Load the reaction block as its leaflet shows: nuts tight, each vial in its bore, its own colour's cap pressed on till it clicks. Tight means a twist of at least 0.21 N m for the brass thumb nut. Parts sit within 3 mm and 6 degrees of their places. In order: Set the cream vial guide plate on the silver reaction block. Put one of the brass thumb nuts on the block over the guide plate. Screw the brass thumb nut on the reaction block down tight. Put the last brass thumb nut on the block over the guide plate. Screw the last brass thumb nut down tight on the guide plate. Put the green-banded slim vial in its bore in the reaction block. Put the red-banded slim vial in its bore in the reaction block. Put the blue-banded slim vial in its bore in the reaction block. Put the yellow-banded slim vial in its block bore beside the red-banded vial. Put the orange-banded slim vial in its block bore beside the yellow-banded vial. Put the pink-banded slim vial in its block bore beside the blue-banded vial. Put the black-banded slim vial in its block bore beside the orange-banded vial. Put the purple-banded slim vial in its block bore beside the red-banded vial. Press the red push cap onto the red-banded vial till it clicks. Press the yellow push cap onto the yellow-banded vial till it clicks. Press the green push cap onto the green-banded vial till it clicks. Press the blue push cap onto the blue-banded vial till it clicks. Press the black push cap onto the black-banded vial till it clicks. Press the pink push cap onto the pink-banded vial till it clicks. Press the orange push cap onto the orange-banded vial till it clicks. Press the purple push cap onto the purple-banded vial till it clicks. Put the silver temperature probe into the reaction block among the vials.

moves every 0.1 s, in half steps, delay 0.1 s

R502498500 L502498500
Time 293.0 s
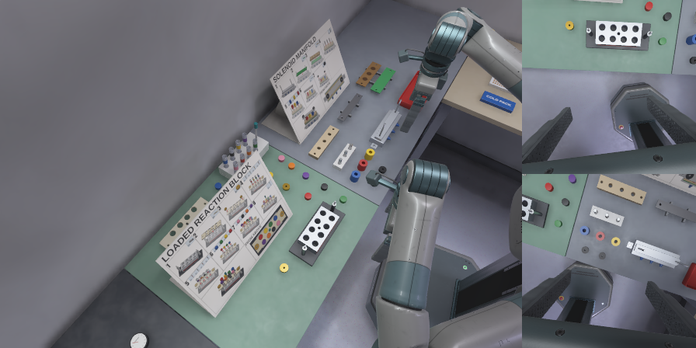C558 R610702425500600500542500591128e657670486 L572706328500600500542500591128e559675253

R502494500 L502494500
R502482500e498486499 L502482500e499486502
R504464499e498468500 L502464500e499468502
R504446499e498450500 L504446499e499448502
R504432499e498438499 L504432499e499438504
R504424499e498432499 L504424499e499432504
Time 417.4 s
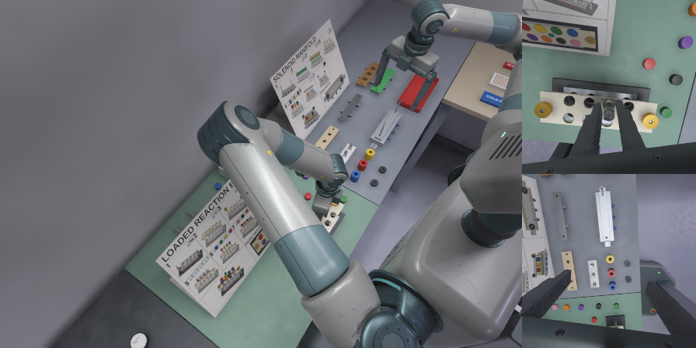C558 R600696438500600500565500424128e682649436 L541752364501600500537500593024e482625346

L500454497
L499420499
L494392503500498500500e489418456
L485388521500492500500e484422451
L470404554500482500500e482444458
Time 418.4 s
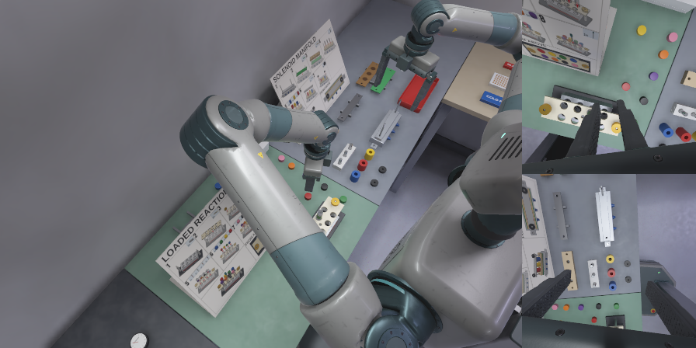C558 R600696439500600500565500424128e682649436 L529729384501600500516500599028e477614337

L411498609501462501500
L401498602501462501500
L394500595501462501500e489540509
L385500587501460501500
L381498580501460501500
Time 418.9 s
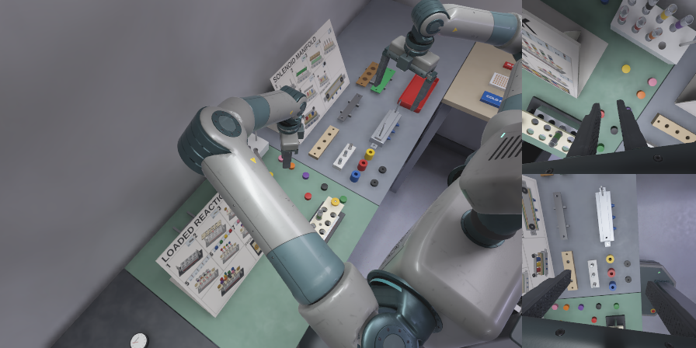C558 R600696438500600500565500424128e682649436 L510729405501600499490501600028e474622338

L377498570501462501504
L372498563501462501500
L374508556501464501500
L379528550503466503500
L402548538501474501500
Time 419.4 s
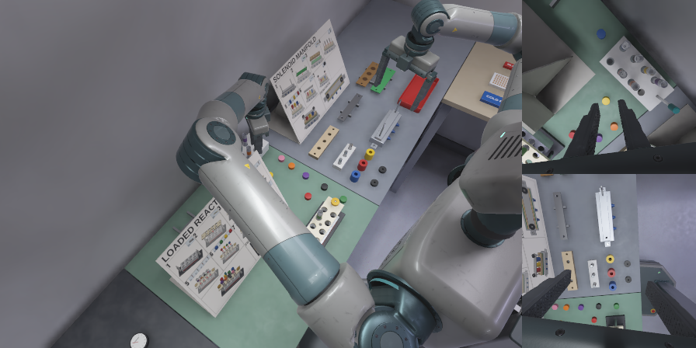C558 R600696438500600500565500424128e682649436 L486731418501600499466501594032e471632340

L434564525501482501500
L463560512e510552518
L486542503503496503503e509530514
hold
L500504497501500501497
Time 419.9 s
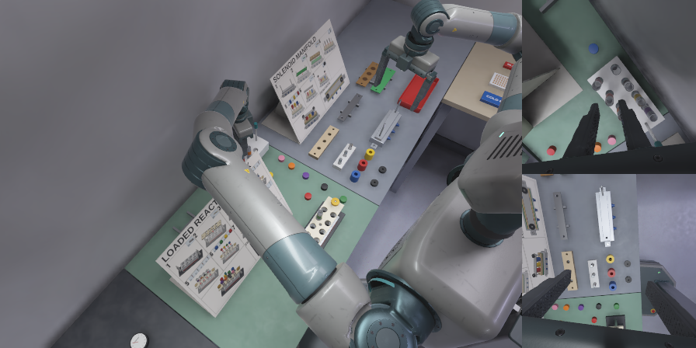C558 R600696438500600500565500424128e682649435 L477740421501600500458500591035e471640342

hold
L500498497500500500500
hold
hold
hold
L501516496
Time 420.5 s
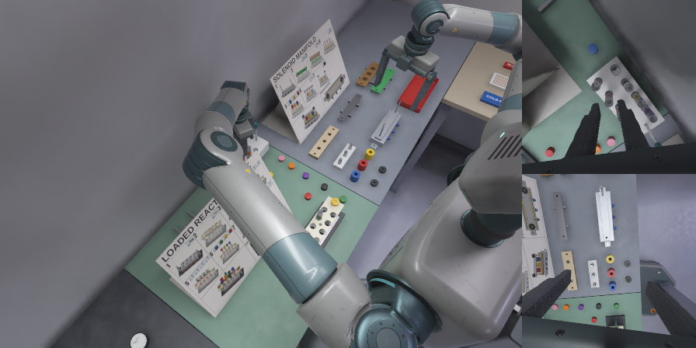C558 R600696438500600500565500424128e682649435 L477741421500600500458500591030e472640342

L501534496
L501552496
L501556499
L501554499
L500548497501500501500
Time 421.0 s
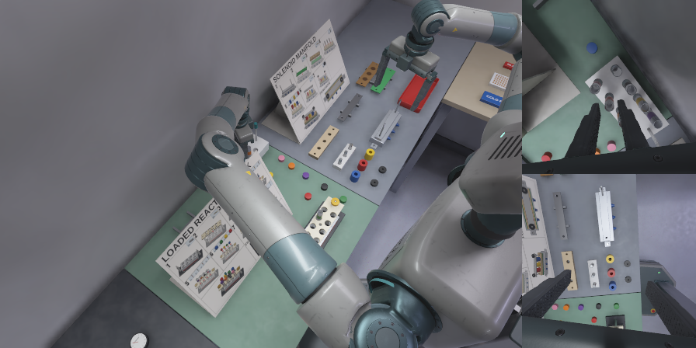C558 R600696438500600500565500424128e682649435 L478748421500600500458500591030e472646343

L500534497
hold
hold
L501500496500500500470
hold
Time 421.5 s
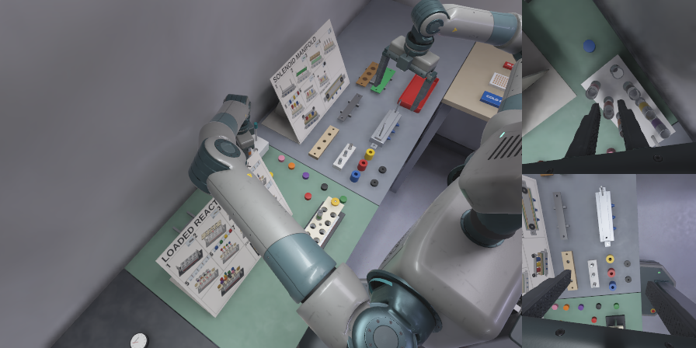C558 R600696438500600500565500424128e682649435 L478754422500600500458500591030e473649344

hold
hold
L500492497
L500466497
L500432497
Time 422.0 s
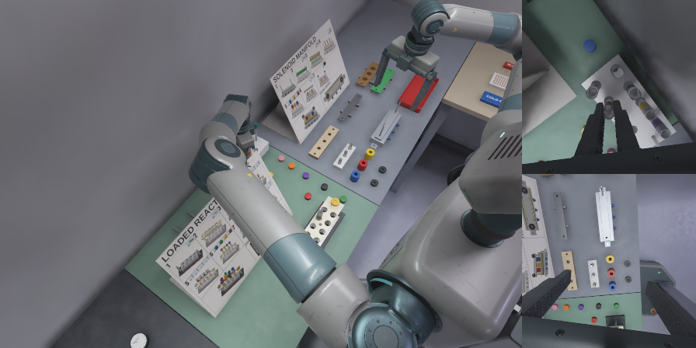C558 R600696438500600500565500424128e682649435 L478753422500600500458500591016e473649344

L503394494
L513370490500502500500
L545378480500506500500e504408484
L580400469500512500500
L613436459499518499500
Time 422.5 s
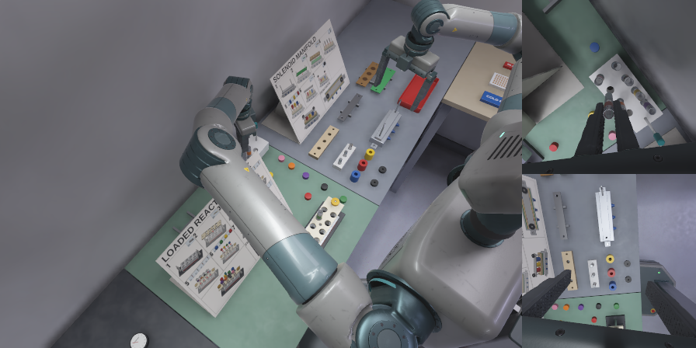C558 R600696438500600500565500424128e682649435 L483732420499600501460499592016e472633340

L632462453499520499500
L642480448499522499500
L645486443499522499500e537452511
L640488430499524499500
L632490416499524499500
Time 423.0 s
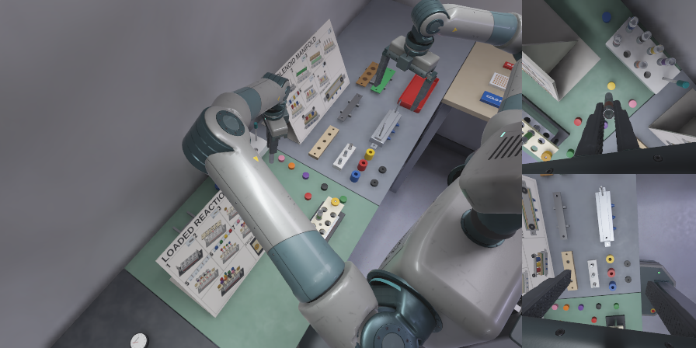C558 R600696438500600500565500424128e682649436 L509727411499600501474499597016e477621341

L616490398499524499500
L599490381499526499500
L576490367499526499500e500446472
L554490355499526499500e494444463
L533490345499524499500
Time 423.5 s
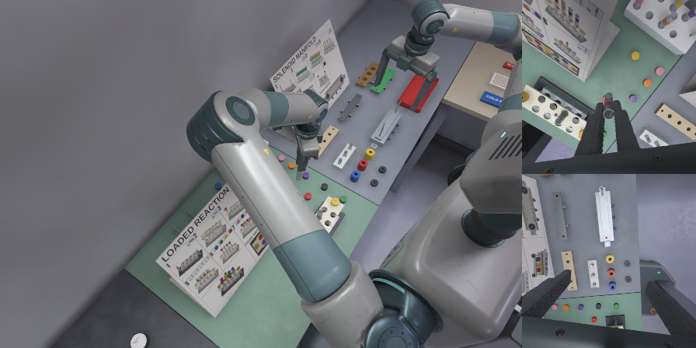C558 R600696438500600500565500424128e682649436 L528726389499600501491499600016e480610337

L517490341499524499500
L508490340499522499500
L500492342499522499500
L499492354499520499500e478464451
L498494376497518500500
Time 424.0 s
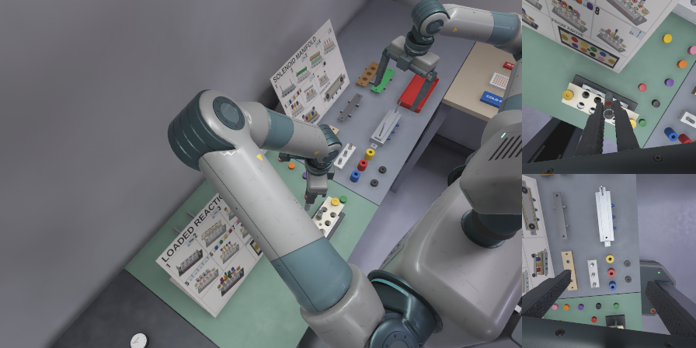C558 R600696438500600500565500424128e682649436 L530724359500600501506499600016e475600326

L500494414
hold
hold
hold
hold
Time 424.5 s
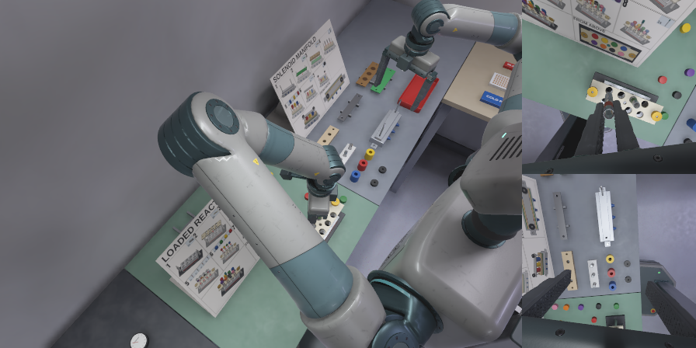C558 R600696438500600500565500424128e682649436 L530723349500600500511500599016e474598323

hold
L500528497501500499500
L500556497
L500580497
L500584497e498570548
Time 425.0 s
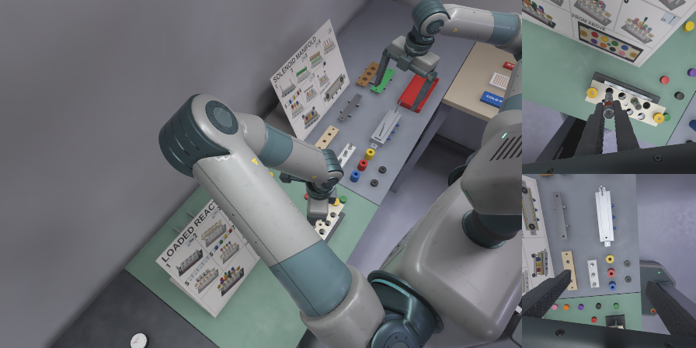C558 R600695438500600500565500424128e682649436 L530730349501600500511500599016e473603327

L500582497e499570547
L501576496e499568541
L501572496
L501570496e478584526
L500560497e473586516
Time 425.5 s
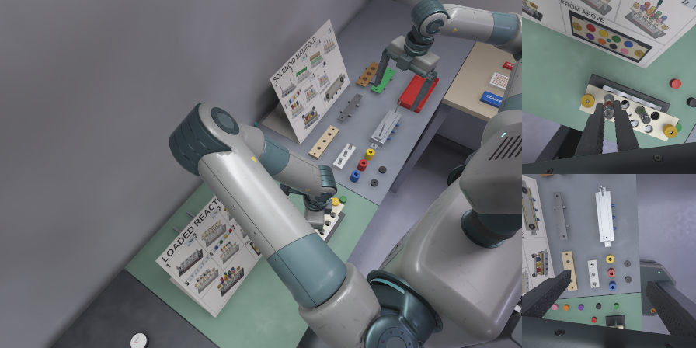C558 R600696438500600500565500424128e682649436 L530745349501600500511500599016e472617335

L500550497e472578509
L500532497
L500516497
hold
hold
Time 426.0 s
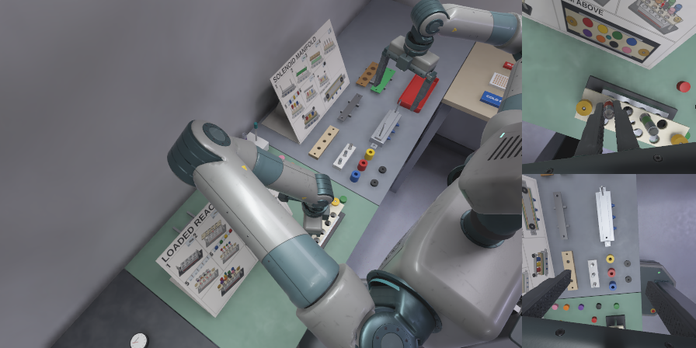C558 R600696438500600500565500424128e682649436 L530751349500600500511500599016e469627336

hold
hold
L500502497501500499515
L500502497501500499508
hold
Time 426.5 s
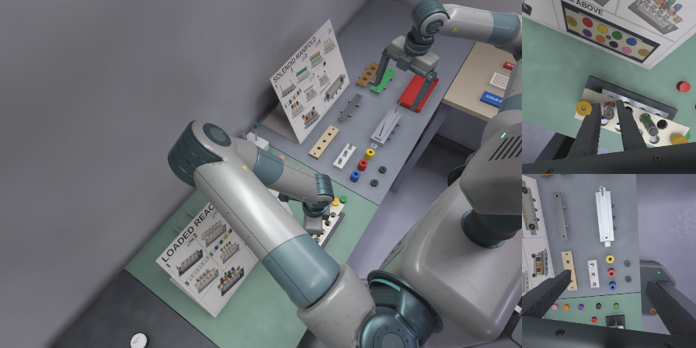C558 R600696438500600500565500424128e682649436 L530752349501600500511499599025e469627336

hold
L501492496
L501466496
L500432500
L497396509e509400462
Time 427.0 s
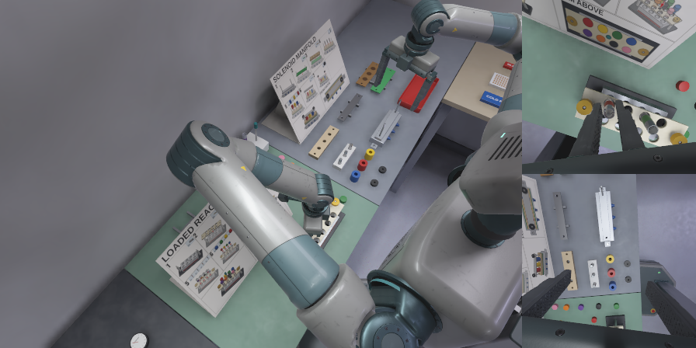C558 R600696438500600500565500424128e682649436 L530748349501600501511499599024e468624334

L495378523500504500504e513386452
L490394560500508500500
L484424596500514500497
L478458629500516500500
L474480645500518500500
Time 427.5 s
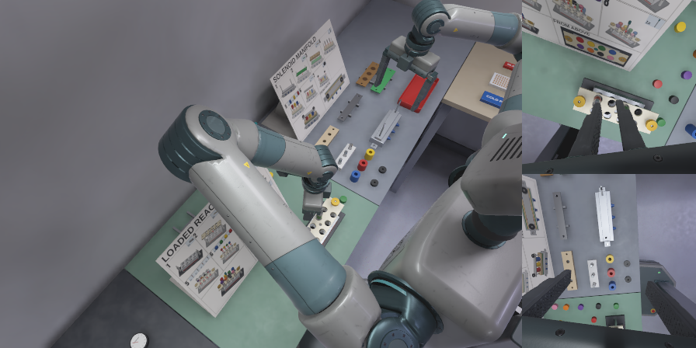C558 R600695438500600500565500424128e682649436 L528730362500600501517499599025e471609329

L471492650500518500500e512542537
L467496649500520500500e513550541
L457496645501520501500e512554539
L444496641503522500505e506560537
L424498630503522500500e499564530
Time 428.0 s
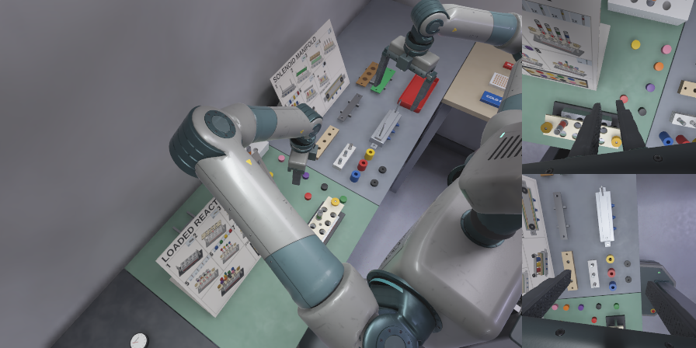C558 R600696438500600500565500424128e682649436 L521729391501600500529500596030e472618335

L404498619503524500500e493562521
L384500599501522501500
L368500581503522503500
L358500563503522503500
L349498549503520503500
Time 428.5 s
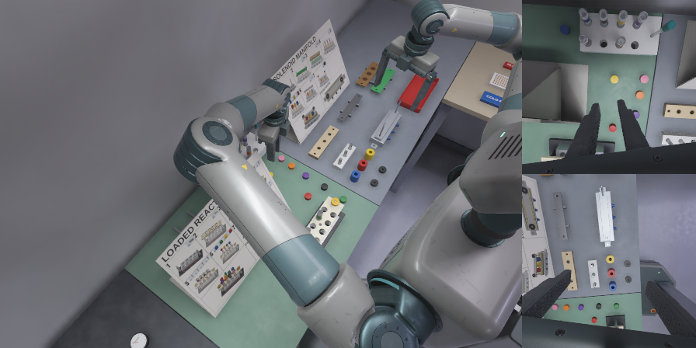C558 R600696438500600500565500424128e682649436 L499729411501600500543500590030e469629337

L346498538501520501500
L345502533501520501500
L349516529501518501500
L360534526503518503500
L396556519e506566520
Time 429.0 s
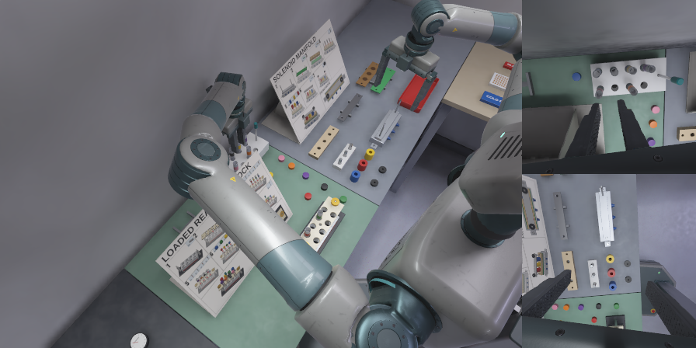C558 R600696438500600500565500424128e682649435 L470731418501600500555499584030e465640336

L434568511
L469556503500504503500
hold
hold
L499504496501500501500
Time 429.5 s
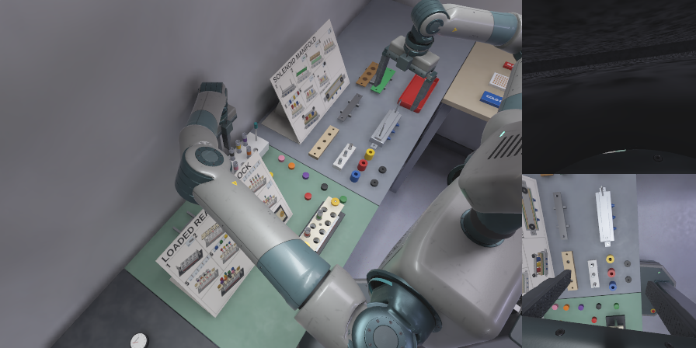C558 R600696438500600500565500424128e682649435 L462740420500600500558500582030e466648338

hold
hold
L500516497
L500534497
L500550497
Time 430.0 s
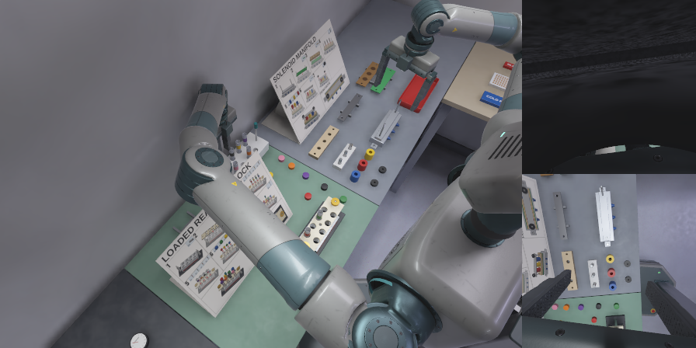C558 R600696438500600500565500424128e682649435 L462743420500600500558500582030e466649338

L499554499
L500554497
L500548497
L501534496
L501518496
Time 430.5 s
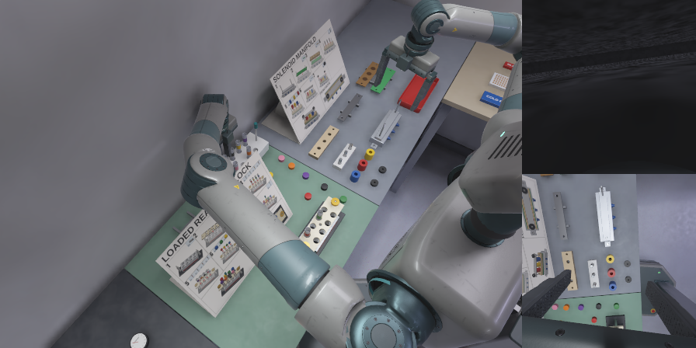C558 R600696438500600500565500424128e682649435 L462753420500600500558500582030e467656339

hold
L500500497501500501470
hold
hold
L500498497500500500500
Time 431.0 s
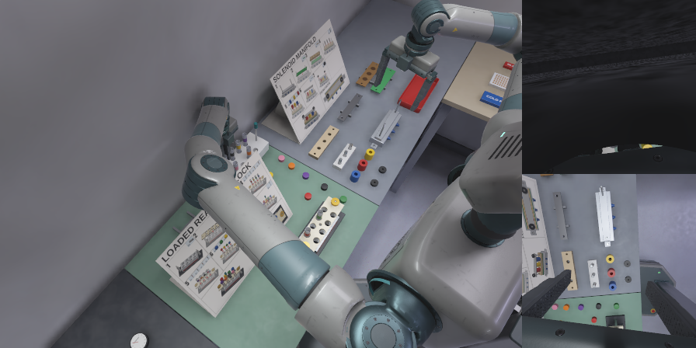C558 R600696438500600500565500424128e682649435 L462754420500600501558500582016e467657339

L500494497
L501466496
L501432496
L500394494
L500370494
L507358493
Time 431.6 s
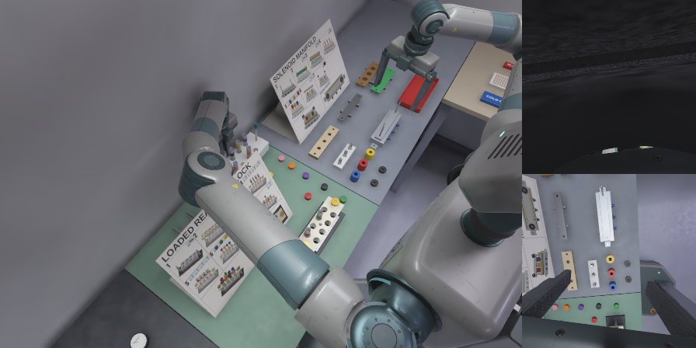C558 R600696438500600500565500424128e682649435 L462744420500600501558500582016e465648338

L518362490499494499500e504416490
L556396482499484499500e507420490
L594438475499472499500
L624472467500464500500
L638488461500460500500
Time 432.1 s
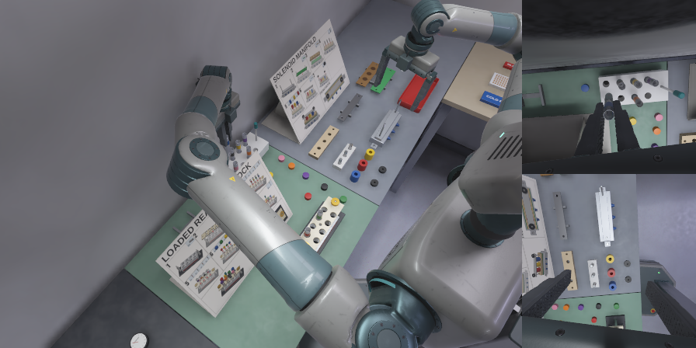C558 R600696438500600500565500424128e682649435 L471723418500600501550500587016e466633335

L642496457500458497500
L644498453500456497500e528454511
L641498447500456497500e533452512
L638498439499456499500e537450514
L633498429499454499500e537448511
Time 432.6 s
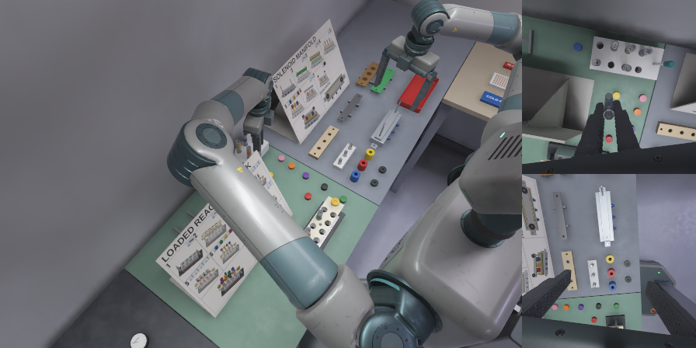C558 R600696438500600500565500424128e682649435 L498722410499600501524499597016e470622336

L630498420499454499500e540448511
L623500410500454497500e541444506
L617500405500456497500e545440505
L610500398500456497500
L607498392499456499500
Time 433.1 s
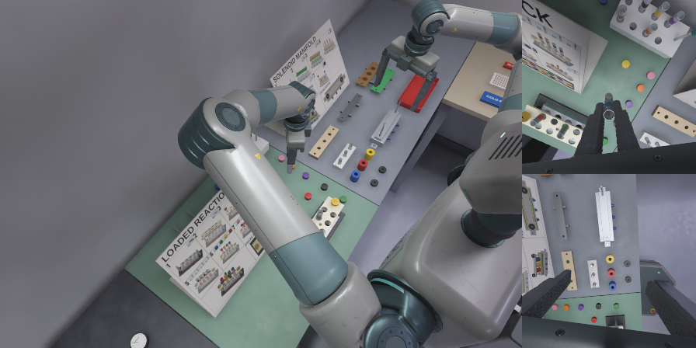C558 R600696438500600500565500424128e682649436 L522723395499600501494499600016e479610337

L603498388499456499500
L599498390499458499500
L586502400499462499500e567448509
L569504417499470499500
L546504444499480499500
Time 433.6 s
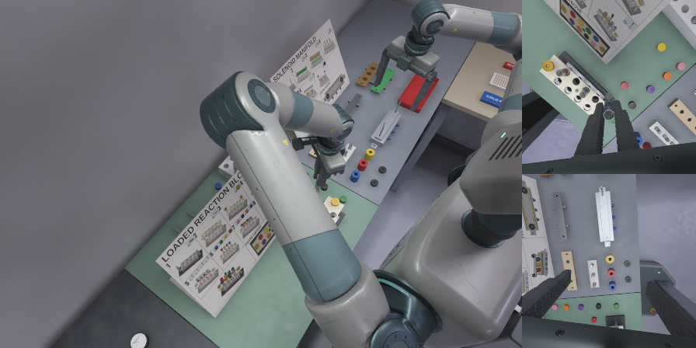C558 R600696438500600500565500424128e682649436 L541723375499600501466499594016e492598338

hold
hold
hold
hold
hold
